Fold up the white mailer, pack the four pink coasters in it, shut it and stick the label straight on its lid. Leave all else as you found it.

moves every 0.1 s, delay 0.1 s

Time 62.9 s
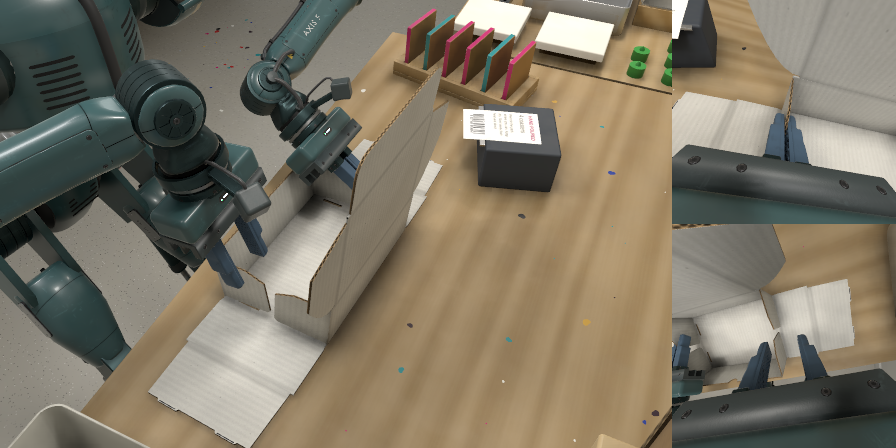C545 R475630366523597501452512413036e400588325 L512653415572557461453499412002e506597499

R527504525502498487500
R523512520497499487500
R518520520491501490500
R513526518488502492500
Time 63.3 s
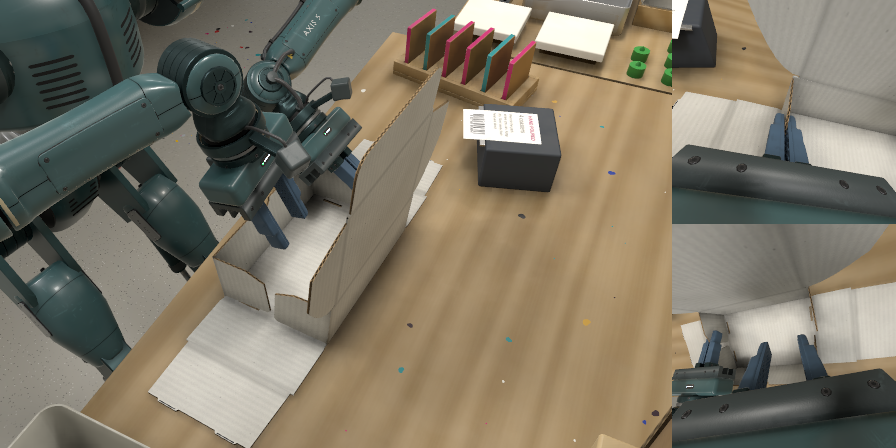C545 R486632379534594502457517411036e409589330 L512653415572557461453499412002e506597499

R511530513488503492500
R508531507486505494500
R506530503484507496500
R503528498484508499500
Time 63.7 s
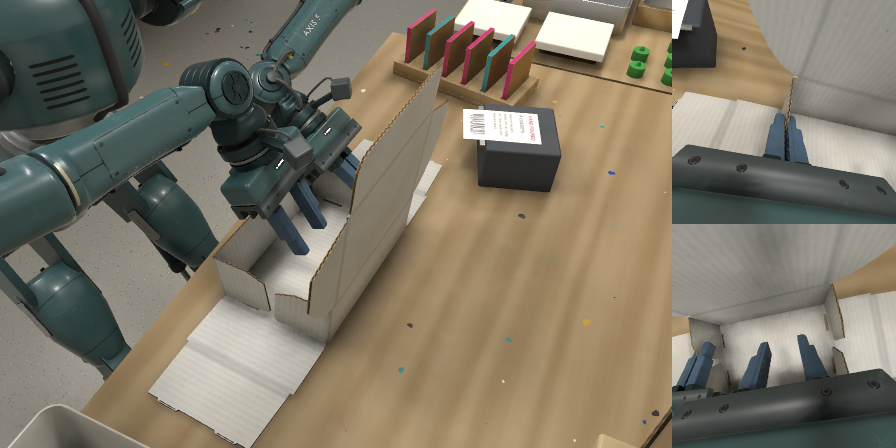C545 R491644385544588482454505411036e419590336 L512653415572557461453499412002e506597499

R499525492486508501500
R497520489488508502500
R496517488488507502500
R495513487488507502500
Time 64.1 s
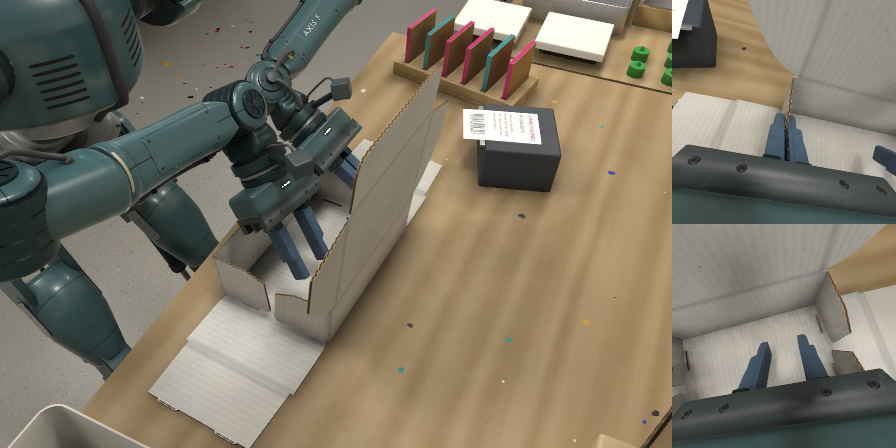C545 R490655382541581458444486419036e428593344 L512653415572557461453499412002e506597499

R494510485488508502500 L499513503
R493507485491507502500 L500513504
R492505485495505502500 L501513507
R493503486 L503513509
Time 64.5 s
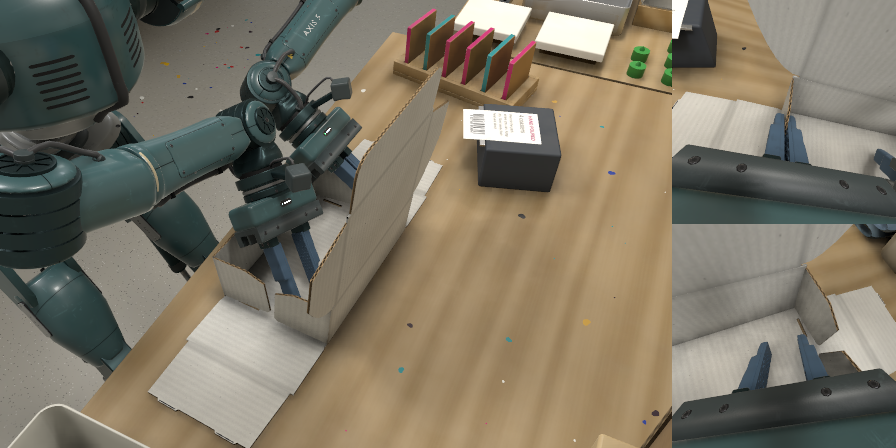C545 R488659376533574441436472429036e432594348 L512653415572557461453499412002e506597499

R494502489 L504513510
R495501491 L504513511
R496501492 L504513511
R498500495 L504513508
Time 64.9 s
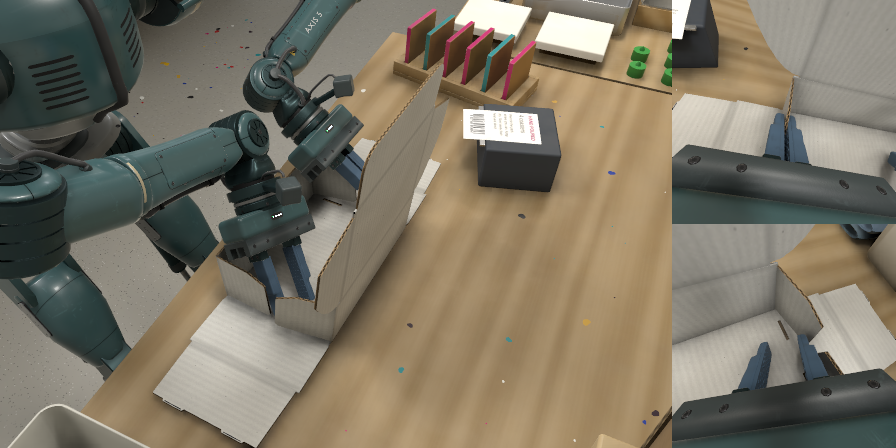C545 R485660371532573439435471430036e429594345 L513653417572557461453498412003e506597502

L503513506
hold
R501501500
L503513505
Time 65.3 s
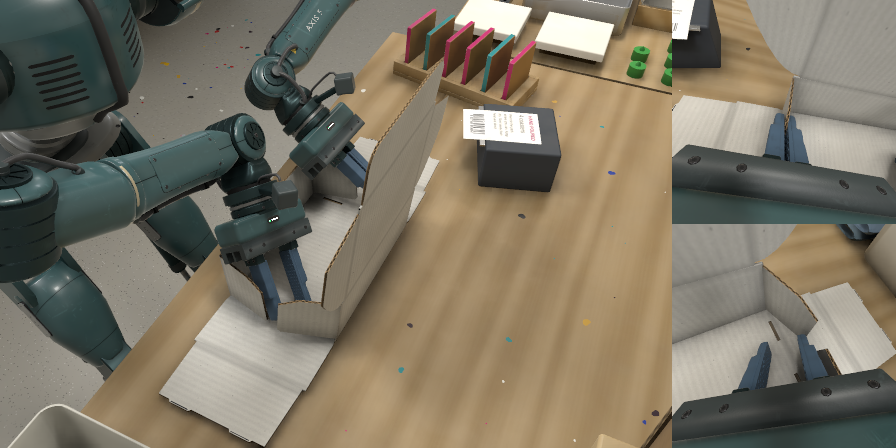C545 R484660370532573439435471430036e428593344 L513653418572557460452498412003e506597503

hold
R501502500
R502502500
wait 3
R503494509 L502513503
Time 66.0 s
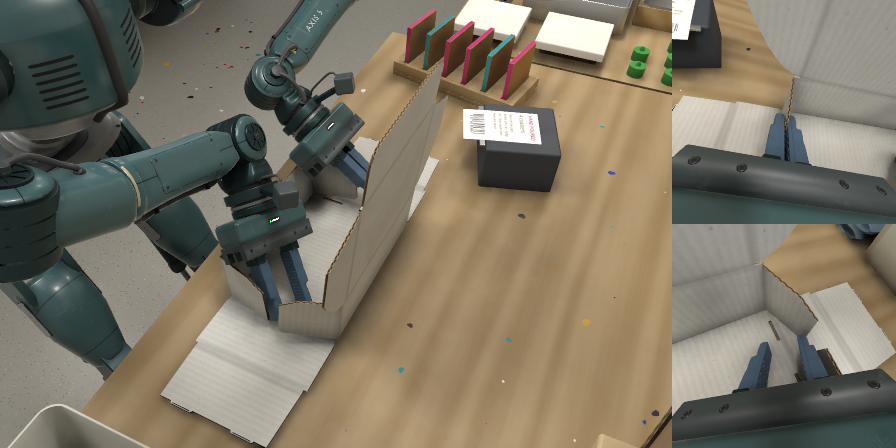C545 R484660370532573439435470430036e428594344 L513653418572557460452498412003e506597503

R506485517502498502500 L502513501
R506472517510494505500 L501513500
R503464510518491508500 L501513499
R500463506521489509500 L500513497
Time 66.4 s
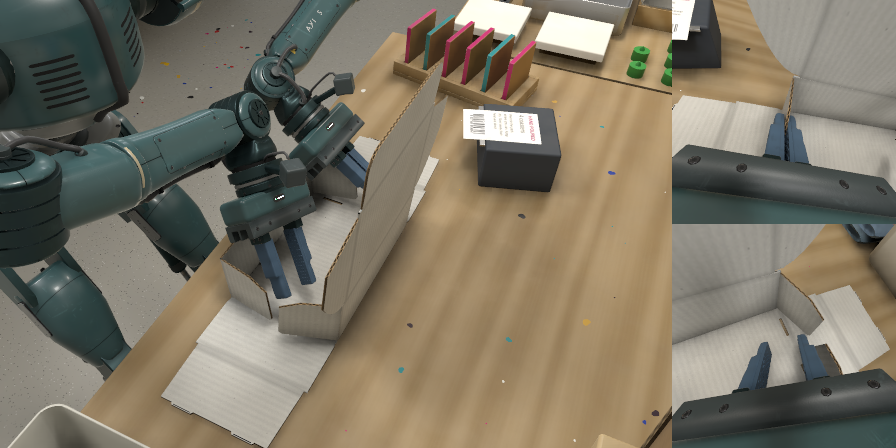C545 R486653375531578445439473426036e429590344 L513653418572557460452498412002e506597502

R500467504519490508500 L500513496
R501481502511494504500 L500513496
hold
hold
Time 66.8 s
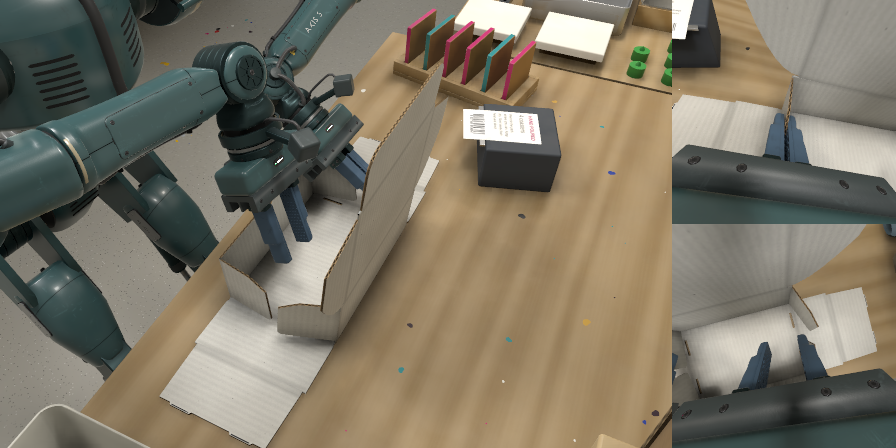C545 R486639378528592471452487413036e420585337 L513653417572558461453499412003e506598501

hold
R501501499500500501500
R500502497500500500500
R498504490499499494500
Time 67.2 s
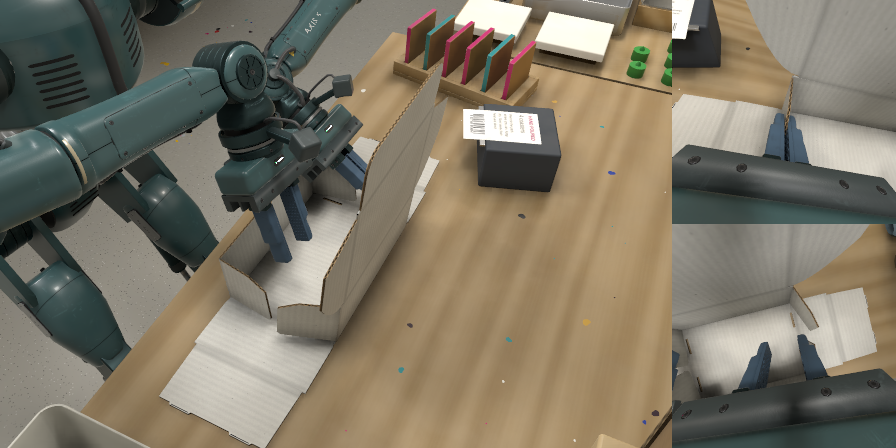C545 R486639378528592471452487413036e420586337 L513653417572557461454499411002e506598501

R495507481499498487500
R492509475498497481500
R492513474498496480500
R496523479499497485500
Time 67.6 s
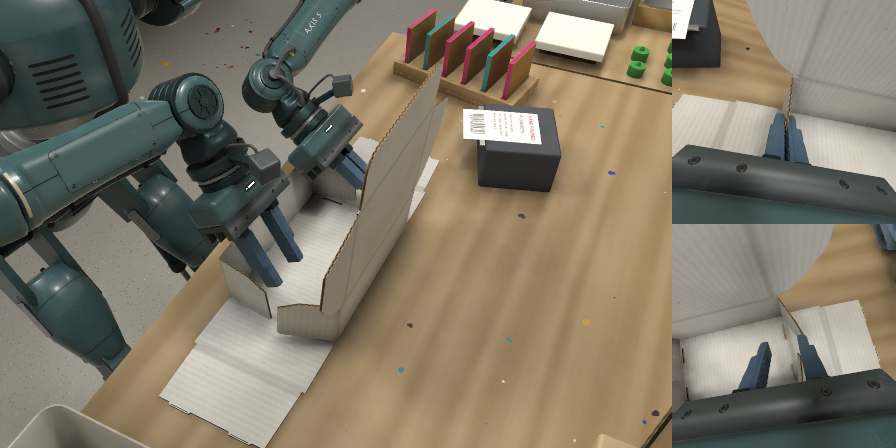C545 R483642369548583470453495412036e410588330 L513653417572557461454499411002e506598501

R501532486499498492500
R505532493500499497500
R506525498500500499500
R508514506
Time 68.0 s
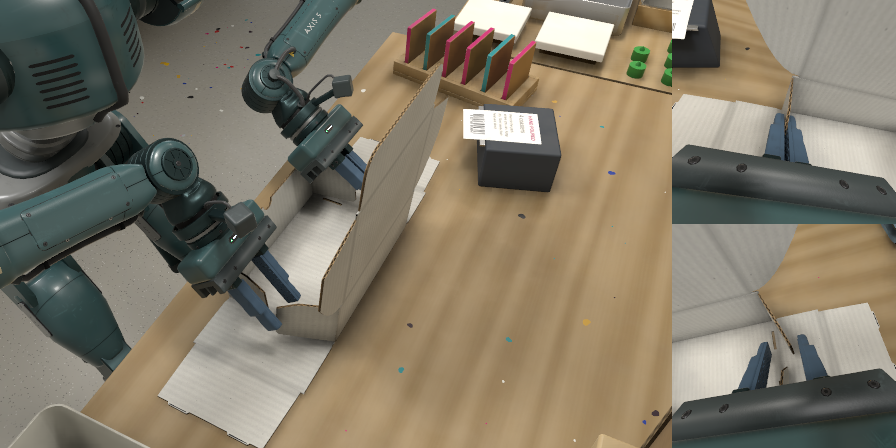C545 R483654364558577472456500410036e401597325 L513653416572557461454499411002e506598501

R510505515
R511501518
R510501516
R507501511
